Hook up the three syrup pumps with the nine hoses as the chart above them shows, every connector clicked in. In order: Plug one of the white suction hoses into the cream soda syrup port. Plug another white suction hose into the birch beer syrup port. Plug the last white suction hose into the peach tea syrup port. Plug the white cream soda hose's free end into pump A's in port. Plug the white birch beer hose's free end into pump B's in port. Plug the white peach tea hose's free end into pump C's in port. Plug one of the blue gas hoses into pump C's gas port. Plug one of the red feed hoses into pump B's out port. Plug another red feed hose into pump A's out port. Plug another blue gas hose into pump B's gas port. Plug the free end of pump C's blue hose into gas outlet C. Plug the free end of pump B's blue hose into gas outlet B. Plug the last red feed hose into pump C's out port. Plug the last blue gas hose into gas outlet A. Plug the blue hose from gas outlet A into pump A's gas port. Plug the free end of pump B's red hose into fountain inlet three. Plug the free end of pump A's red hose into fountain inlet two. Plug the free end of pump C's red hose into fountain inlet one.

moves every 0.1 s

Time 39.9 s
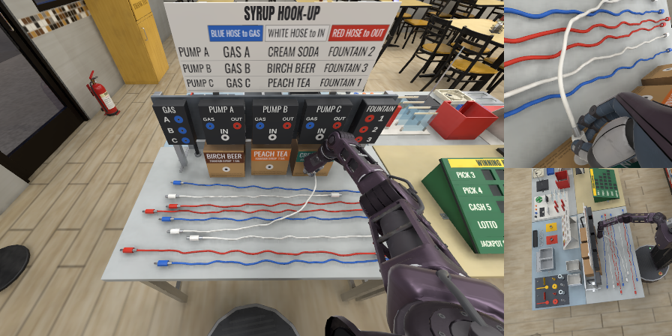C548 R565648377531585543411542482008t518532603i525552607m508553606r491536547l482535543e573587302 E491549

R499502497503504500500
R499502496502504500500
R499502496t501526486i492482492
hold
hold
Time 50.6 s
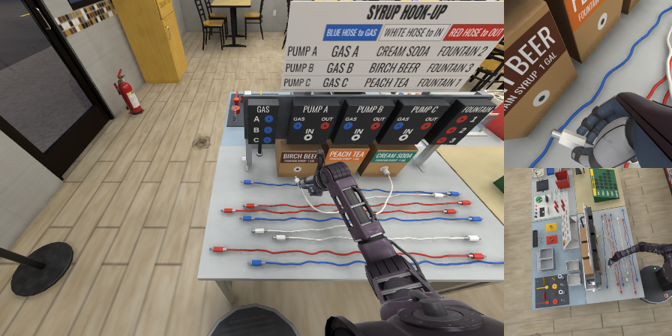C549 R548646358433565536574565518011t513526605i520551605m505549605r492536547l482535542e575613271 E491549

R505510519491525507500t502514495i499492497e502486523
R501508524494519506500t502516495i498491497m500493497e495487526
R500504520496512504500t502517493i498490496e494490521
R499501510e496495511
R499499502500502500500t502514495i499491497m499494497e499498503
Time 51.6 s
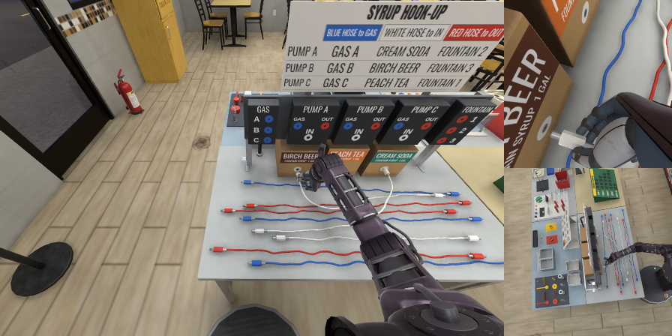C549 R550649367439564547570571495010t513526604i520550606m505549605r492536547l482535542e574608281 E491549

R499499498
hold
hold
hold
R499500503497502500500
R500500506495503500500e497493512
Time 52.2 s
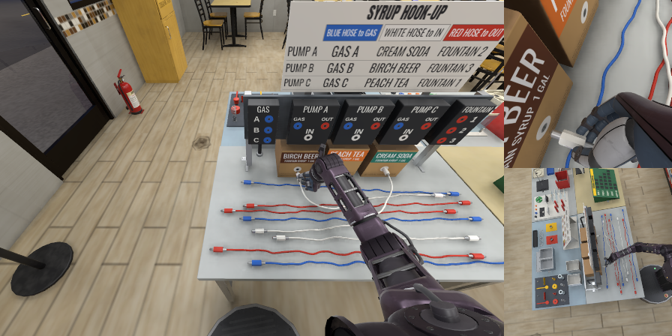C549 R550649367439565546570571493010t514526604i520550606m505549605r492536547l482535542e573608282 E491549

R499499506497503500500e500492512
R500499505e503493507
R500499504e502494506
R500499505e501494507
R499499506e500493508
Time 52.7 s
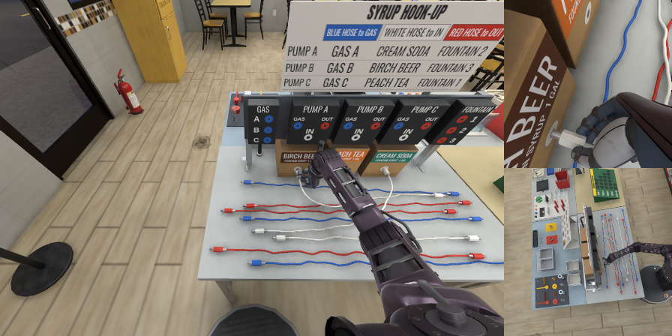C549 R550649370440566546570571490010t514526604i520550606m505549605r492536547l482535542e573604286 E491549

R499498507e500493508
R499498506500500500500t503513496i498492497
Rt504514496i498491497m500493497
Rt504516495i498490496
Rt504517494m500492496
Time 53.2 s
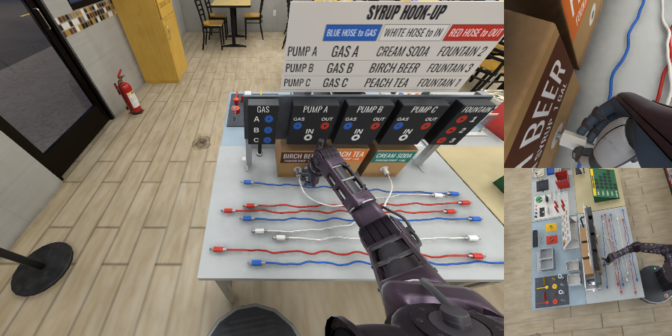C549 R550649372440566545570571489010t513527604i520550606m505549605r492536547l482535542e573602288 E491549

hold
R499499502500500500500t505525490i498486494m499488494l500500501
R498498503499501500500t505529487i497483493m499486493
R498497506498501500500t506530485i497482492m499485492e499492509
R498497509t506530485e499490511
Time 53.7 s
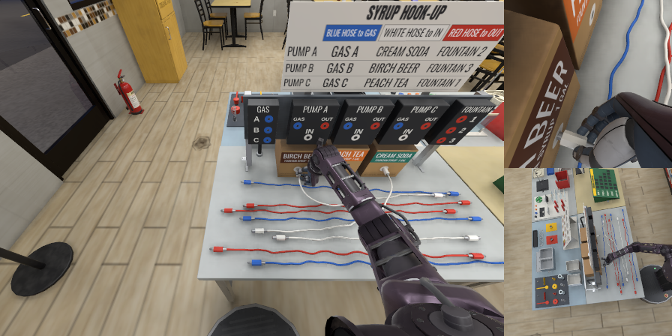C549 R550649372441567545570570487009t513528604i521550605m505549605r492536547l481536543e573601290 E491549

R498496512e498490511
R497496514501500500500t504530486i493487495e496491511
R497496515501501500500e496491511
R496496516e496492510
R496497516e495493509
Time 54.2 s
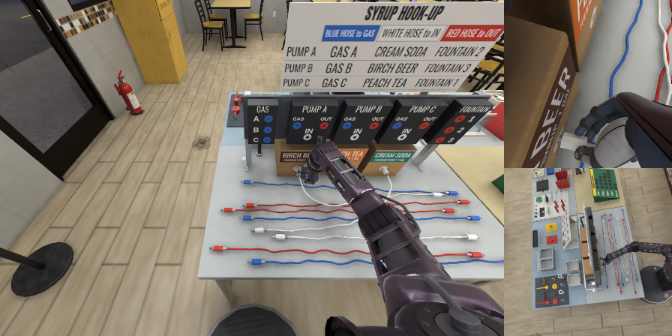C548 R550649375442569544570569484008t510528604i522548605m507551605r492536547l481536543e573598294 E491549

R496497515i495486494
hold
R496497507501500500500
R496497505
R496498500502500501500
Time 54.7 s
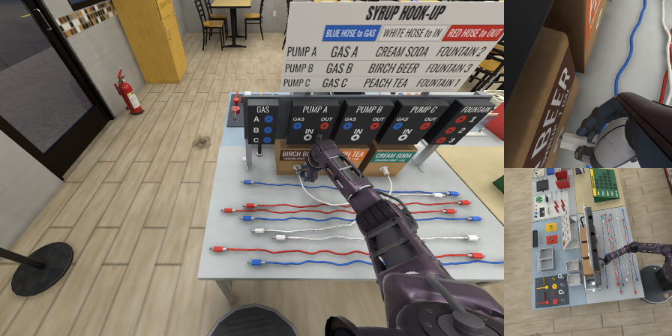C548 R550649376442569544570569484009t510528604i520549605m507551605r492536547l481536543e572597295 E491549

R497500496503499501500e511500494
R497501495e511498495
R498500495e508498497
Rt502523490i498488495m497487494l500500499
Rt502525489i498487495
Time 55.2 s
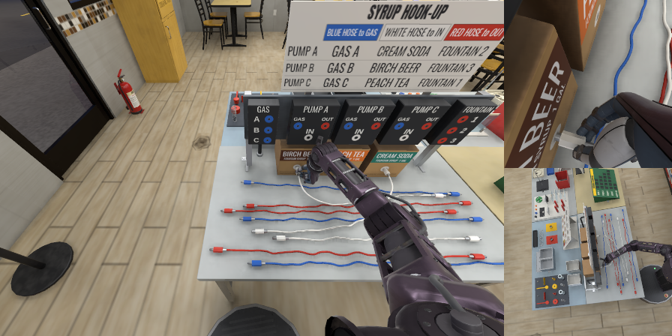C549 R550649374441567545570570486009t512528604i520550606m507550606r492536547l481535543e576596292 E491549

Rt502527487i498485494m497486493
Rt503530485i497484493m498484491l501500500
hold
R499499498501501500500t503529485
R499499498501502500500m503484491
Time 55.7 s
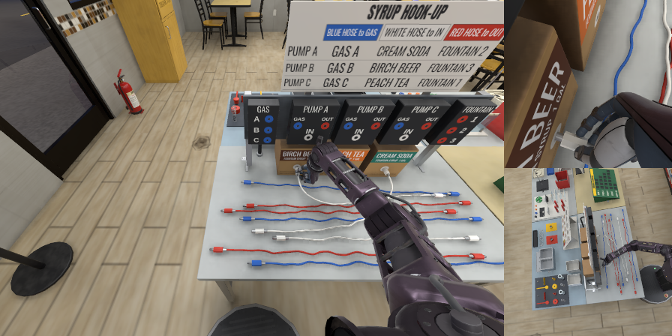C549 R550649374441567546570570486008t510529604i520548605m500549606r492536547l482536542e576596292 E491549

R499499502
R498498506
R496496509501500500500t503528486m496483491
R495494511
R496496511501500500500
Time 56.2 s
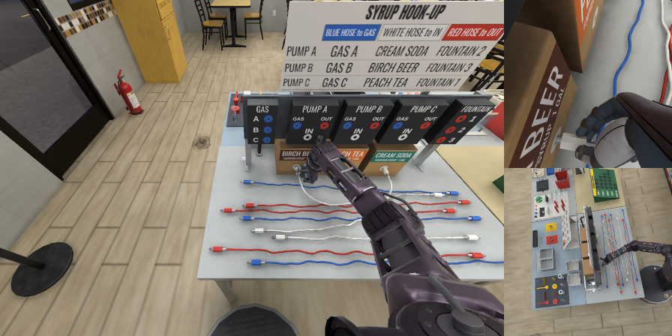C549 R550649376443568546570570484008t510529603i520548605m507551606r492536547l482536542e574596294 E491549

R496495512
R495496513t507528486
R495496515502500501500
R495496515
R495496516502501501500
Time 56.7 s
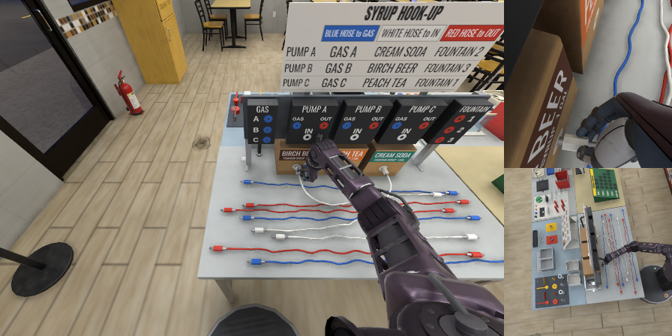C548 R550649378443568545570570483008t508530603i520548605m506552605r492536547l482536542e572595297 E491549

R494496516
R494496515
R494497510
R495498506504499500500
R495499504
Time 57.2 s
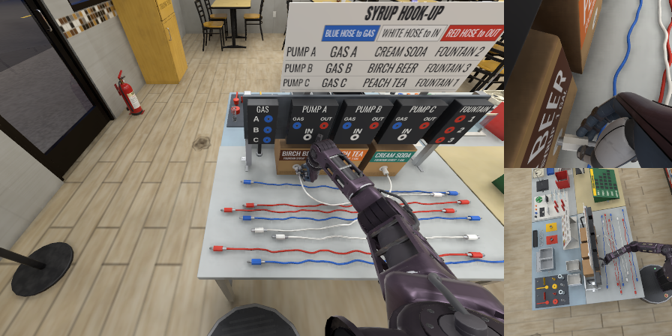C548 R550649377443568546570570482008t509530603i520548605m507552605r492536547l482536542e573596296 E491549

R495499503
R495499504503499501500
R495499504502499501500
hold
hold
Rt505522490i498489495m498486494
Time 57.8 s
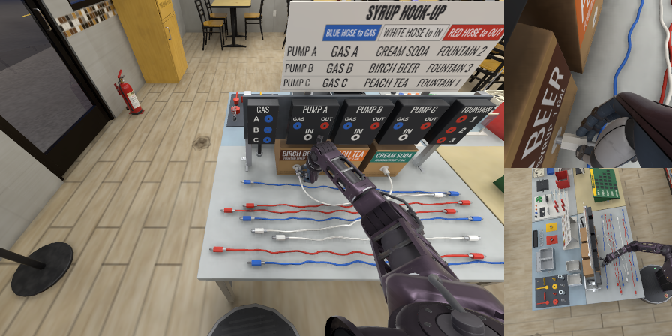C549 R550649376443568547570570484008t510530603i520548605m507552605r492536547l482536542e574596294 E491549

Rt501508498i499496499m499495499
Rt500499500i500501500m500501500
Rt500497500i500503500m500503500
Rt500495500i500505500m501505500
Rt502490501i500510500m500508500r500499503l500499503
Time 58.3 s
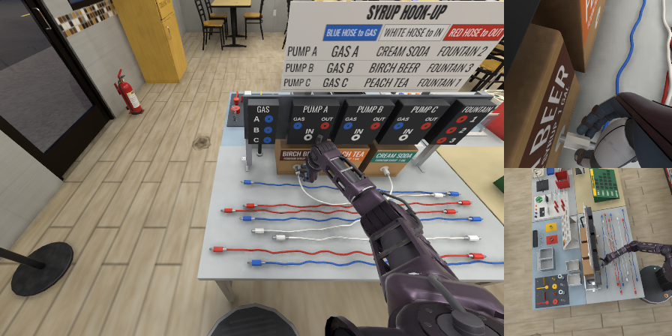C549 R550649376443567547569570485017t509525604i521553605m507557606r492536547l482535542e574596293 E491549

Rt503492501i499508500m499507499l501497503
Rt502495500m498503499r500498506l500499504
Rt501499500i499501500m499499500r500499503l500499502
R500499499t501500500
Rr500500502l500500501
Rl500500501
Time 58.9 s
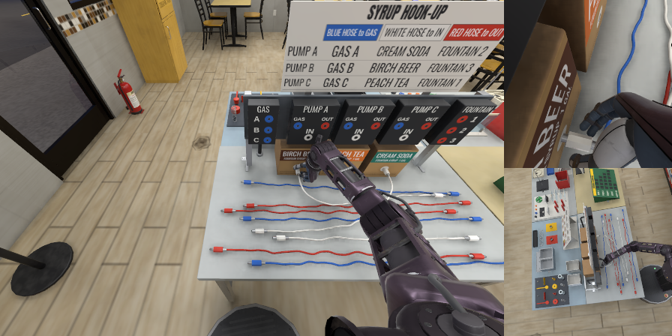C549 R550649376442567547569570485028t512519604i520560605m506560605r492534552l482533547e574596294 E491549

R499499498501499500500l500500501
R498500494505494500500r500500502l501499503
R497502491509489499500
R498501492508491499500
R499499496504496500500
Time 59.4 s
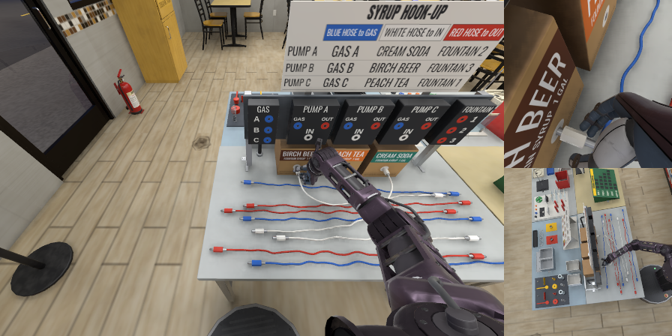C549 R549649374438563546571570498028t513519604i520560605m506560605r492534555l483532550e578598289 E491549

hold
hold
hold
R500500500501501500500t500505500i500495500m500495500
R500501500502501500500
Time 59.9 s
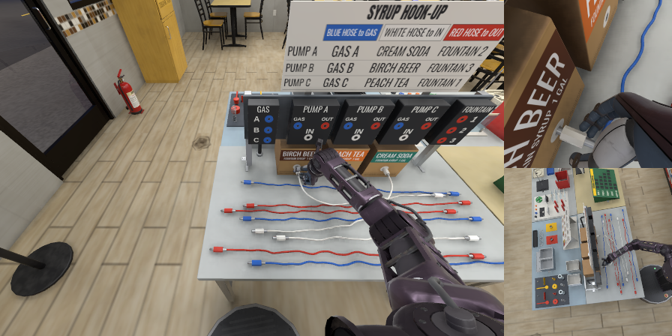C549 R549649374438562547571571499023t513521604i520557605m506557605r492534555l483532550e578598289 E491549

Ri500495500m500495500
Rt500504500i500495500m500495500
Ri501500500m500495500
Rt500504500i500501500m500494500
Rt500504500m500494500
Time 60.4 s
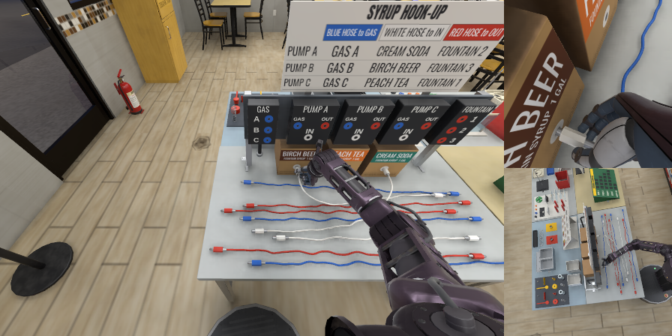C549 R549650374438562548571571500014t513526604i520555606m506551606r492534555l483532550e578598288 E491549

Rt500504500m500499500
Rt500504499i500496499m499497498
Rt501510496i499493498m499494496r500500498l500500498
Rt501514494i499491497m499490495
Rt501511496i499494498m500493497r500500497l501500498
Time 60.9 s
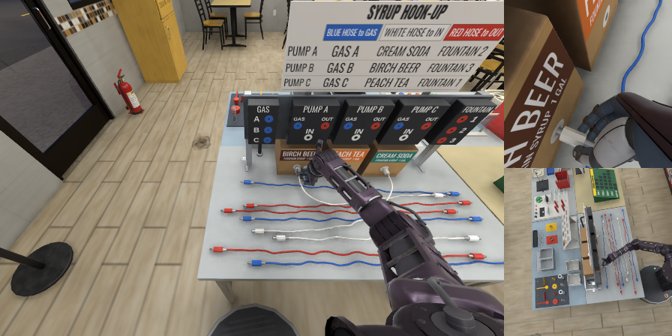C549 R549650374438562548571571500010t513528604i520554605m505549605r492534554l482532549e578598288 E491549

Rl501500498
R499498499498501500500t502518493i499491497m500490495r500500498
R499497498495502500500t503524490i498488496m499488494r500500498l500500498
R498497500494502500500i498487496m499487494r499500498l500500498
R498497503r499500498l500500498
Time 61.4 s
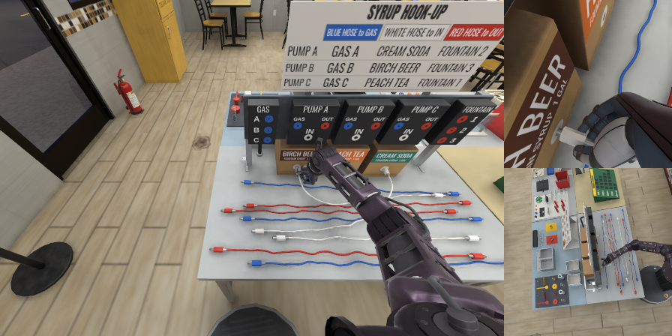C549 R549649374439565546570571494009t513529604i520553605m505549605r492534551l483532545e577598290 E491549

R499497505r500500498
R499496508499499500500t503526488i498487495m499487493r500501498l500501499
R499496509498498500500t504529485i498485494m499485492l500501499
R498496511498498500500t505531483i498483493m500483491
R498496512499499500500t507532482i498482493m500482490r500501499l500501499
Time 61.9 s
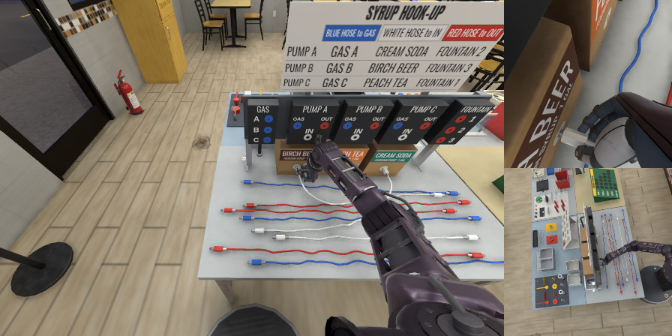C548 R549648377438567541571570492008t510530603i520553605m504549605r492535548l482533544e574596294 E491549

R498496513t507532482
R497497514502501500500t507532482m500482490r500501499
R496498514505503500500
R495498514507504500500
R495498514507505501500
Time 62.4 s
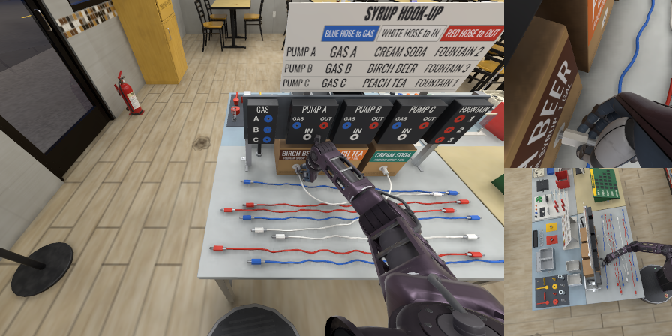C548 R549649378440567544571570491008t509530603i521553605m505550605r492536548l482534543e573596296 E491549

R495497514506504501500
R495496515
R496496512503499501500
R496496507501497501500
R497497504501496501500
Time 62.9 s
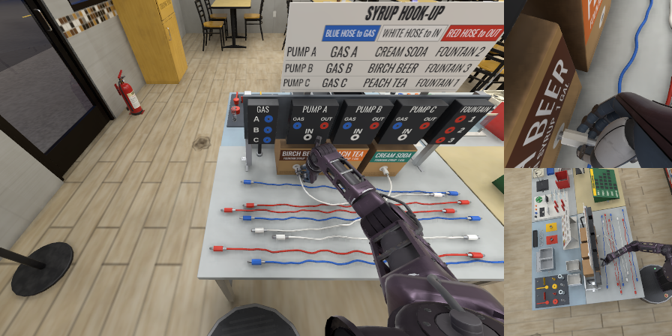C548 R549649376440566546571570491008t510531603i521553605m505550605r492536548l482534543e574597294 E491549

R497498503
R497498503
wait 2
R497498504t504523489i497488495m499487493l500501500
Rt501507498i499496499m500496499l500501500
Rt500499500i500501500m500501500l500499500
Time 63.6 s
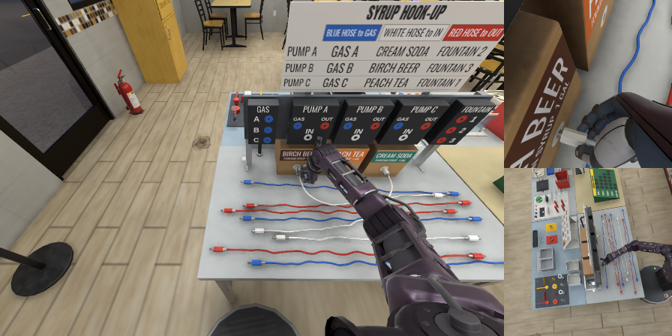C549 R549649375439565545570571492009t511530603i521553605m506551605r492536547l482535543e575597292 E491549

Rt500497500i500503500m500503500l500499500
Rt500494500i500505500m500506500
R498499503t501481501i500516500m500518500r500499504l501499502
Rt501484501i499516500m500519499r500499503l501499504
Ri499507500m500513499r500498503
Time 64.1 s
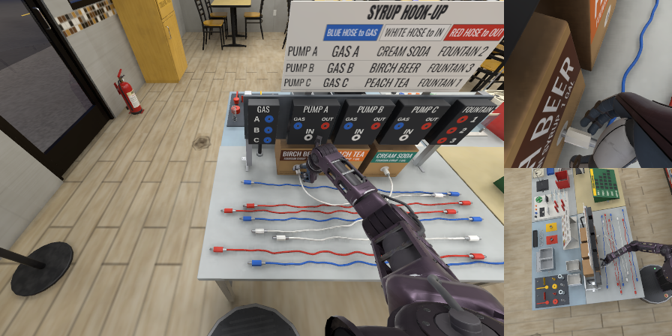C549 R549649376439565546570571493040t511514604i521568605m506567605r492535550l482533545e575597292 E491549

Rt501497500i499499500m500501500r500499504
Rl500500501
Rm500496500l500500501
Ri500499500r500500502l500500501
R501497498l500500501
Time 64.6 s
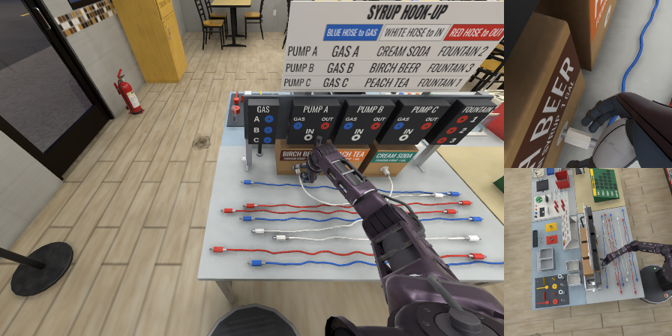C549 R549649376439565546570571493043t512511604i520567605m505567605r492533555l482533548e575597292 E491549

R507490494l500500501e512495496
R513484490500503499500l500500501e519493492
R514481486500512499500l500500502e520495489
R510479484500518500500e520493489
R506477480500513500500e525486489
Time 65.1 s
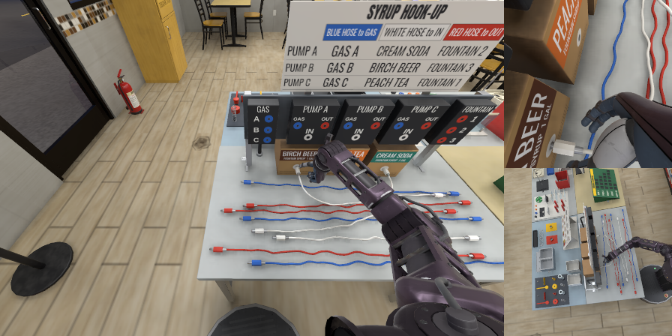C549 R554642372446565554569570484043t512511604i520567605m506567605r492533555l482533550e583595288 E491549

R504478477500503500500e528480489
R503486478500490500500e526482488
R501494483500482501500
R500499491500485501500
hold
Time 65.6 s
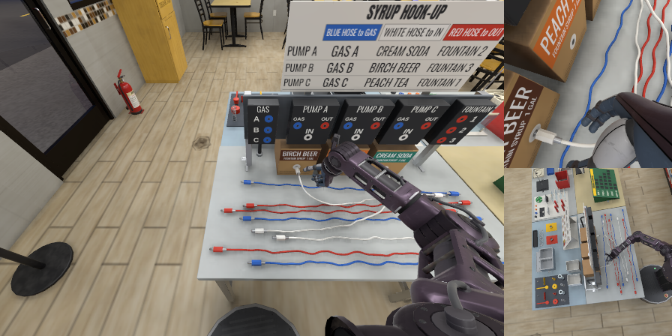C549 R555636363440565547570571492043t512511604i520567605m506567605r492533555l482533550e593588283 E491549

hold
R499500500t500501500i500499500m500499500
R502504507501497500500t500505500i500495500m500495500
R505509514503495499500i500495500
R502514515503496499500t500505500i500495500m500495500
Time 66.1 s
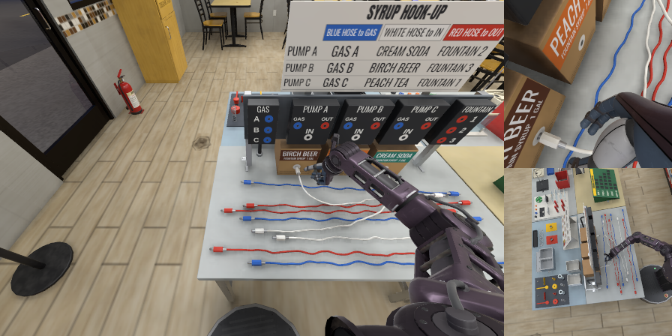C549 R557638366438564545570571497036t512515604i520563605m505563605r492533555l482533550e592588284 E491549

R497515510502498500500t501504500m500499500
R495510504t501515497i499492498m500493498r500501498l501500498
Rt500504499i500497499m500498499r499500500l501500500
Rt500497501i500501501m500500501r500500501
R500499499i500504501l500500501
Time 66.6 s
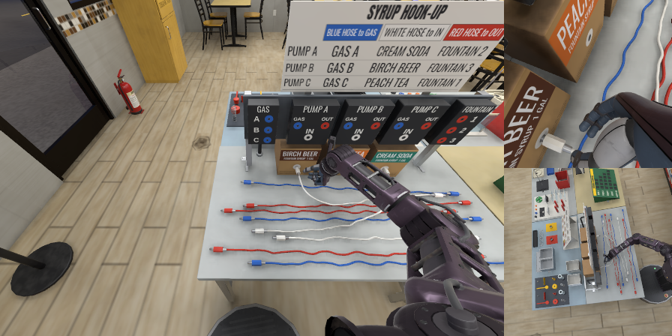C549 R556642368437563545570571499023t513522604i520558605m505559604r492534555l482533550e589590285 E491549

Rt500496501
hold
R499500500
R495504504
R490509508
R486512511
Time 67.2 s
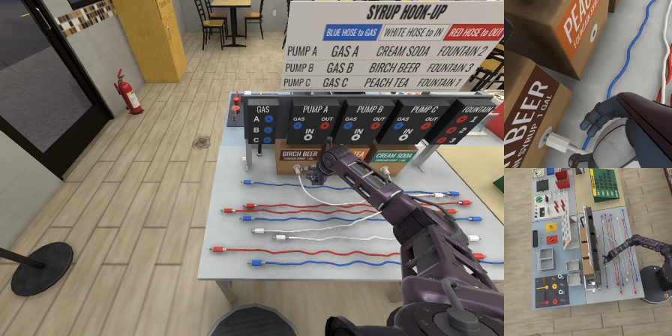C549 R554645371437563545570571499029t513518605i520561605m506560605r492534556l482533550e587592287 E491549

R486513512500499499500
R488511510
R491508507
R494504503500500500500
hold
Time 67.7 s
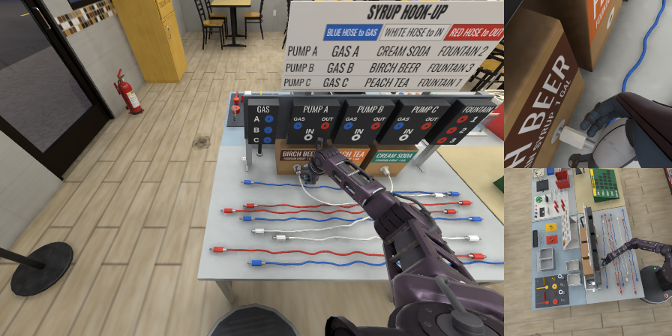C549 R549649375436564544571571500029t513518605i520561605m506560605r492534556l482533550e580594291 E491549

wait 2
Rt500506500i500495500m500494500
hold
Rt500506500i500495500m500494500
Rt500505500i500495500m500494500
Rt500505500i500495500m500494500
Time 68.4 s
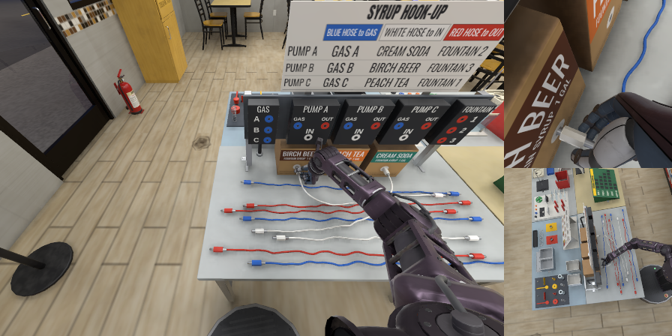C549 R549649374437564544571571500016t513525605i520555605m506553606r492534556l482533550e580594291 E491549

Rt500505500i501500500m500494500
Rt500501499i500499499m500498499
Rt500507498i499495499m500497498r500500499l500500499
Rt501513495i499491497m499494496r500500497l500500498
Ri499492498
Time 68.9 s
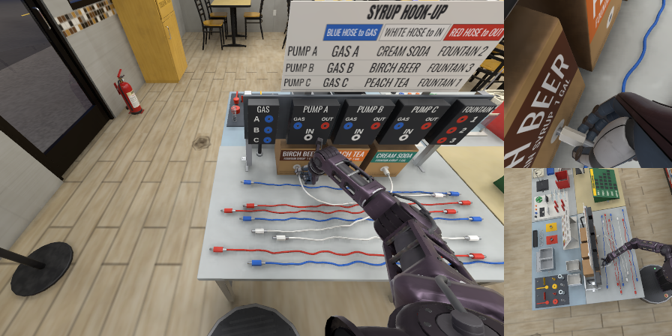C549 R549649374437564544571571500011t513528604i520554605m505550605r492534554l482533549e580594291 E491549

Rr500500497l501500498
Rt501512496l501500498
Ri499492498m500495498r500500498
Rr500500498l500500498
hold
Rr500500498l500500498
R500499500
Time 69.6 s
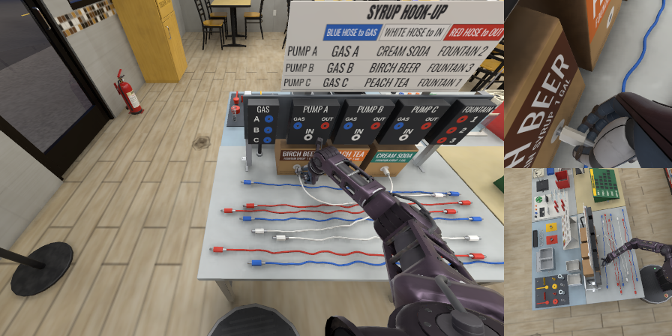C549 R549649375437564544571571500010t513528604i520553605m505549605r492533549l482533545e580594291 E491549

hold
Rr499501499l500501499
R499499500500501500500t502516495i498490497m500493498
R498498501499503500500t503524490i497486495m499489495
R497497503499505500500t504529485i497483493m499487493r500501499l500501499
R497496506498504500500t505532483i497481492m499485492
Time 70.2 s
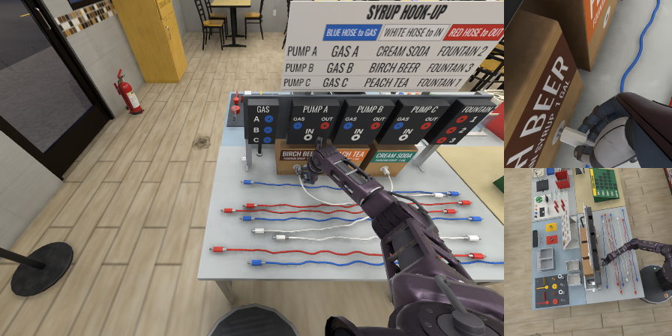C549 R549649375439564546571571495009t511530604i519553605m504549605r491535548l482534544e579594292 E491549

R498496507498501500500t506533481i498480491m500484491r500501499
R498496509498499500500r500501499
R498496511498498500500
R498496513t507533481i495482492m500483490
R498496514
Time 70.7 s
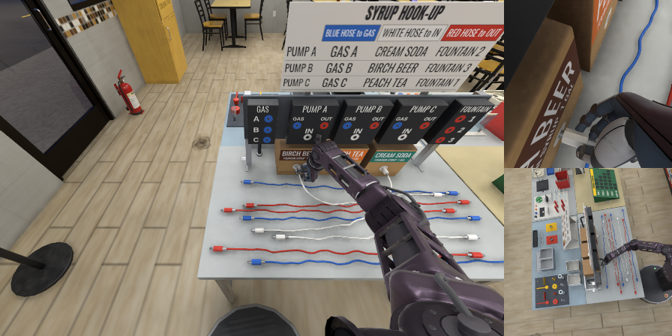C548 R549649377438567541571570492008t509530603i523552605m504549605r492536547l482535543e576593296 E491549

R497497513504502500500
R496497513506504501500
R495498513506504501500
R495498513506504501500
R494498513505503500500
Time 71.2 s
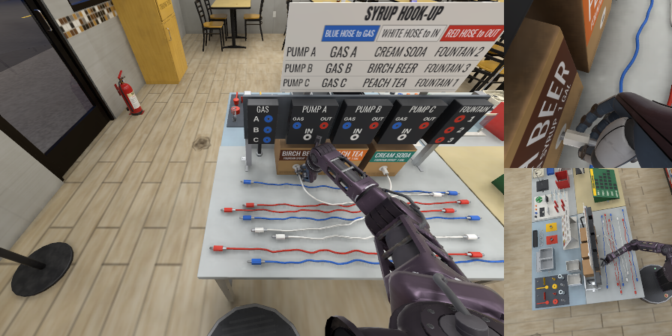C548 R549649378441565548570571491007t507531603i522552605m502550605r492536547l482535543e576594296 E491549

hold
R496497509501498500500
R497498504500496501500
R497499502501496501500
R497499501
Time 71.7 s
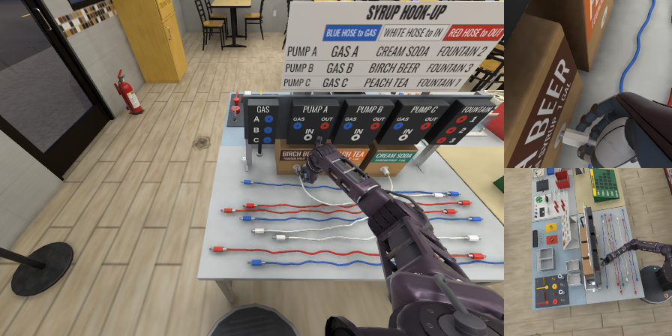C549 R549649376440565547570571492007t509531603i523552605m503550605r492536547l482535543e577594293 E491549

hold
hold
R495499500499504500500
R494498499498509500500
R494498501
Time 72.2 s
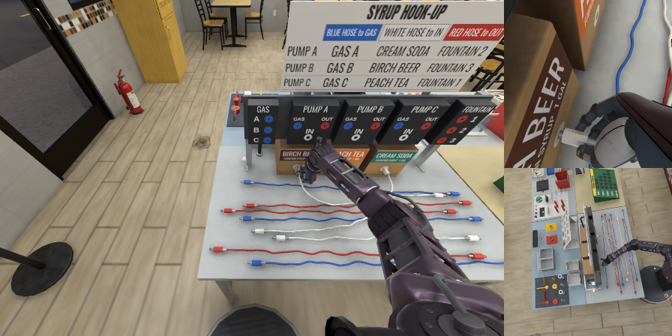C549 R549649375444566550570570486007t510531603i523552605m503550605r492536547l482535543e577595293 E491549

R495497504t507532482i494482493m501483491
R496497507499500500500
R497496509498499500500
R497496510498498501500
R497496512499497501500
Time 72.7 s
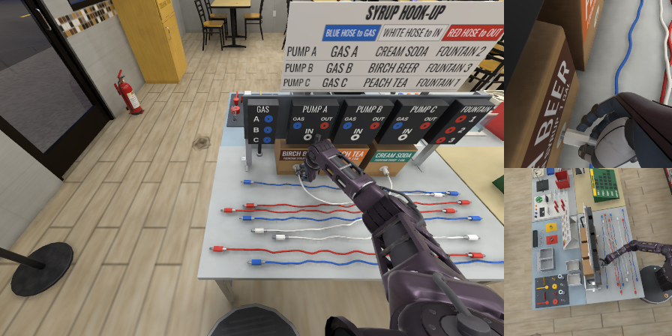C548 R549648377444568547570570483007t508532603i522553605m502551605r492536547l482535543e575594296 E491549

R497497513500498500500
R496497514501500500500
R495498514503502500500
R494498513505503501500
R494499513507504501500e500499501
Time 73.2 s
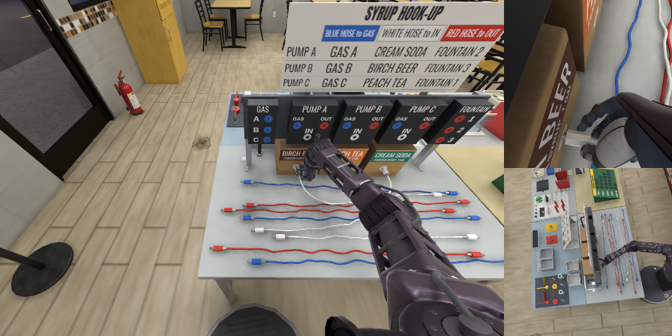C548 R549648379445568548570569482006t506534602i522554605m501552605r492536547l482535543e573593298 E491549

R493499513507504501500
hold
R494497513503500500500
R495497509501498500500
R496498504501496501500
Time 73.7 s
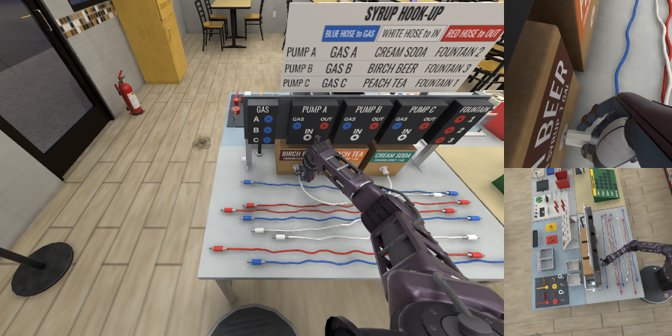C548 R548649378446567551569569481006t506535602i522554605m501553606r492536547l482535543e574594297 E491549

R496499502501496501500
R496499501
R496499502
hold
hold
Rt505516493i497490497m502489495
